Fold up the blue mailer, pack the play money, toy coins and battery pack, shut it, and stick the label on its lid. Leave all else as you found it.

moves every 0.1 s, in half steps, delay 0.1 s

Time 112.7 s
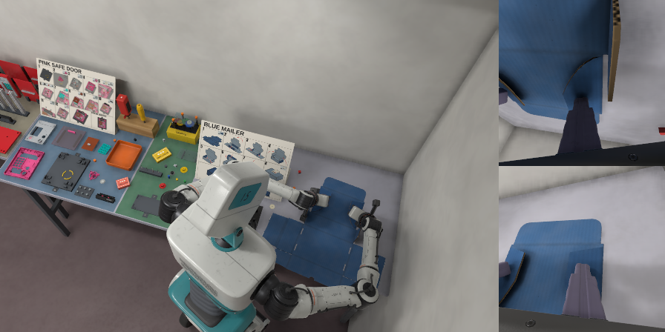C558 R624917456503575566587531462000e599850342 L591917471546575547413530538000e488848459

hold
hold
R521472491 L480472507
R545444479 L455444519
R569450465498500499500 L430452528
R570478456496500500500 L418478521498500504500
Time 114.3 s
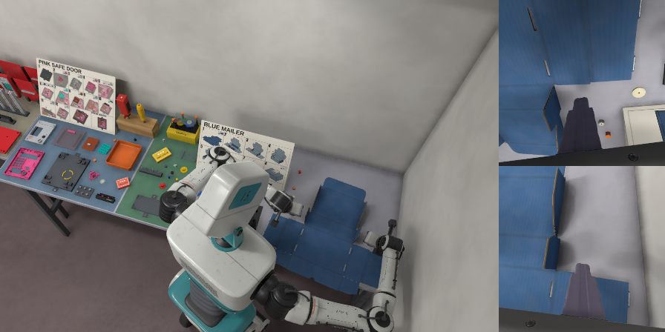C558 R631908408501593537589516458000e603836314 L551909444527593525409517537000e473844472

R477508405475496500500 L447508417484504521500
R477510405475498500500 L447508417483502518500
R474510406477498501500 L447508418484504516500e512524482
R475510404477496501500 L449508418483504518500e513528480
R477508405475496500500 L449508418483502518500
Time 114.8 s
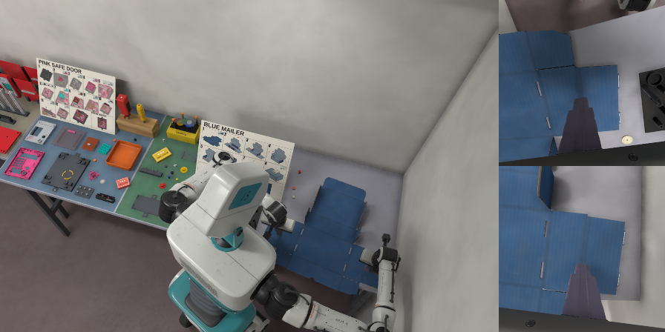C558 R624911382501599516591506458000e600832301 L536911421511599510408507539000e477848468

R479508413477496501500 L453506424486504517500
R486504447486498501500 L470504454492502511500
R494502481 L490502485
hold
hold
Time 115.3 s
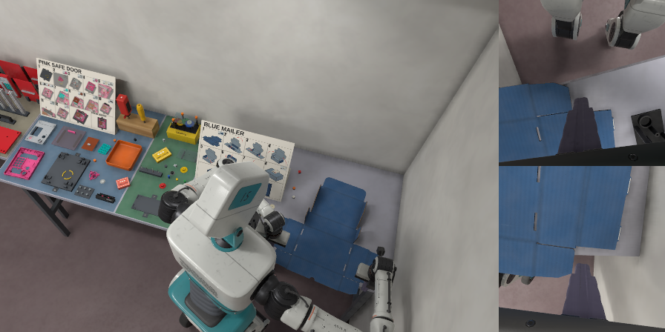C558 R620912365500600501592500460000e597829294 L526912406500600501408499540000e480852464

R499524502 L505524496
R497546501 L508546490
R496546500e504502509 L507544492
R497530501e503498506 L506530497
R494512503e501502503 L506516497
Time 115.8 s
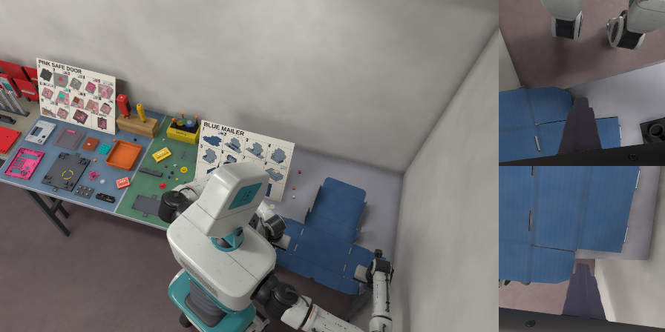C558 R619920365500600500592500460000e598830296 L528919404499600500408499540000e480855462

R489504503 L509506496
R491500504 L509498496
R493496505 L509496496
R490486506 L511486497
R488476505 L512474495
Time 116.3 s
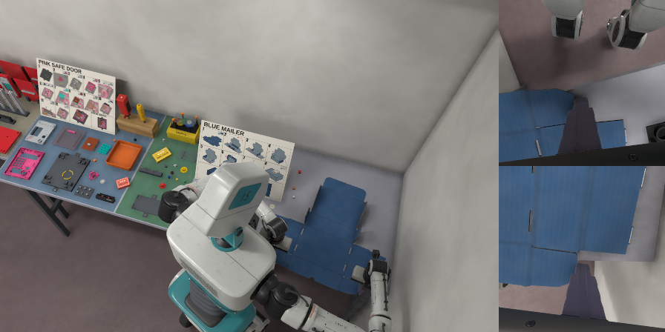C558 R618921365501600500591499460000e598831296 L529921404498600501408498540000e481856461

R485468508501498503500 L515464494
R479464509 L518460492497500496500
R474464511 L524462490
R476472510 L521470491
R500498500502500505500 L500492500498500495500
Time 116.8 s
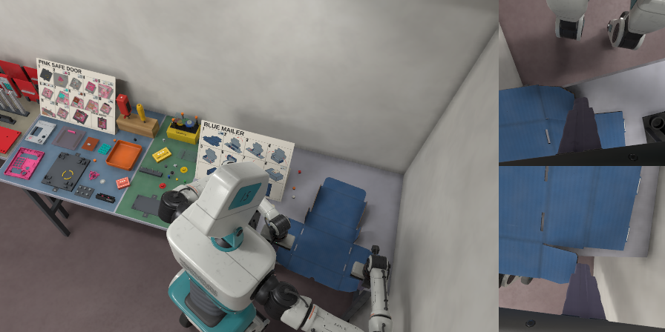C558 R616912366502600500592498460000e598829295 L531913403498600501408498540000e485852460

R524524490502500508500 L476520510497500494500
R524544490503500506500 L474544511497500494500e456530517
R509550496503500504500 L490552506498500495500
R494532503503500506500 L505534498498500495500
R485506508506500510500 L517504493496500491500
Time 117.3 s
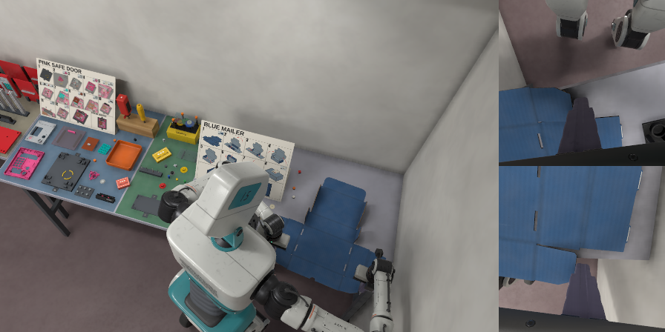C558 R618919365497600501592503460000e598830296 L528919404503600499408503540000e479856463

R480482507508500518500 L519480490492500482500
R474468511510500524500 L525466488489500474500
R463468514507500517500 L535466485492500482500
R453472520503500511500 L545470481496500491500
R444478524502498508500 L556472476496500491500
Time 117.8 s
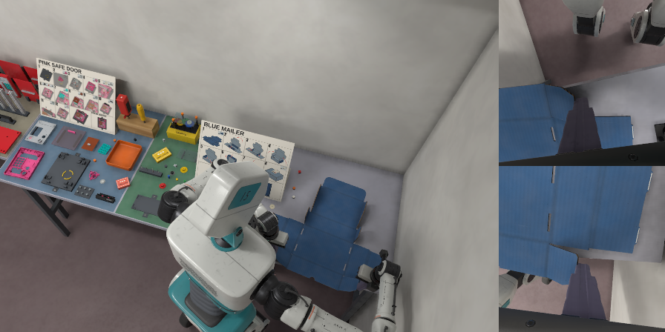C558 R615914367484599508590517460000e598829294 L532914402516598493410518539000e475856465

R445482525504500509500 L556478476495500493500
R445484522507500513500 L555484478495500488500
R445498522507500517500 L555498478493500483500
R446516523504500514500 L554516477495500488500
R452530522 L547530480498500495500
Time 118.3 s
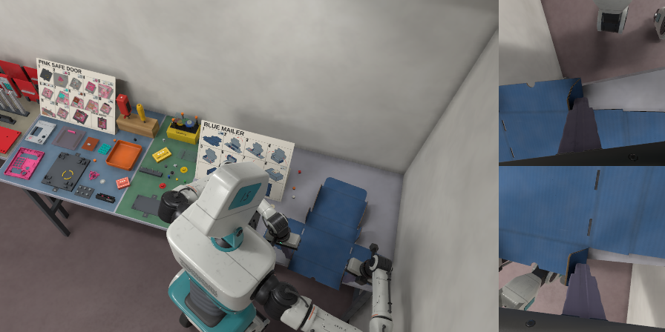C558 R599910373474596511588528462000e598830295 L547910396526596489412529538000e482855461

R462542516 L539542483
R474546511 L527548488
R485532506 L515532494
hold
hold
